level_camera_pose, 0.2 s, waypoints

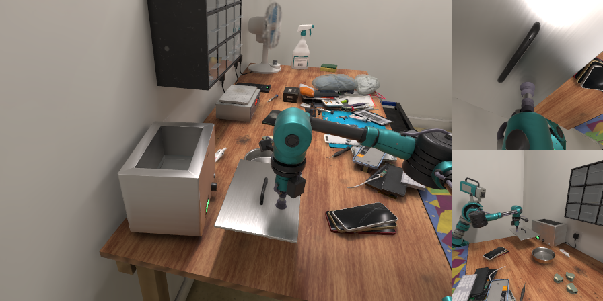R 120 449 529, -3 100 2, 80 1 60, 0. Camera 554, 0 50 86, 100 0 0
R530612382497600502580501560000

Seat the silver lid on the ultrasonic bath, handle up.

R528599383495600506578501562000
